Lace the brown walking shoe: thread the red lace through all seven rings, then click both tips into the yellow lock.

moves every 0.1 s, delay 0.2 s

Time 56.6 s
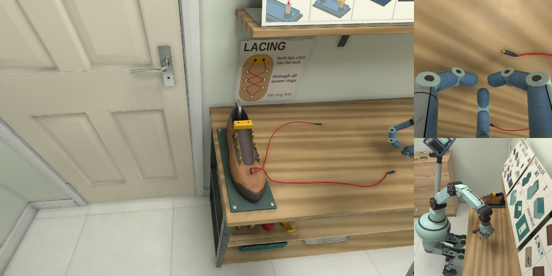C546 R652609343488599499401488492016t500484633i514508632m486508632e597540283 E495546

hold
R491501509500501497500
R482502519500503493500
R473502528499504489500
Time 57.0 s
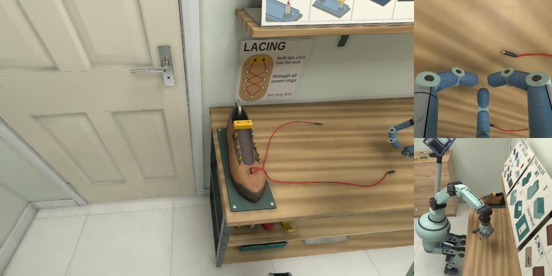C546 R652610343488599499401488492016t500484633i514508632m486508632e597540283 E495546

R468503533499505487500
R466504535499505487500
R466503535499505487500
R466503536500505486500
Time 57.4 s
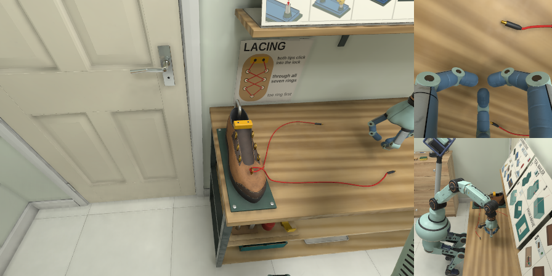C546 R642611354502600499400502498016t500484633i514508632m486508632e587537286 E495546

R466504536500505486500
R466504536499505487500
R466504536499505487500
R466504535500505487500
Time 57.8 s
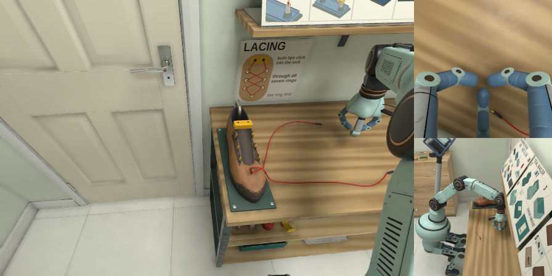C546 R628612369522597497403522505016t500484633i514508632m486508632e577539293 E495546

R467504534500505487500
R472504529500504489500
R480504522499503492500
R490502512500501495500
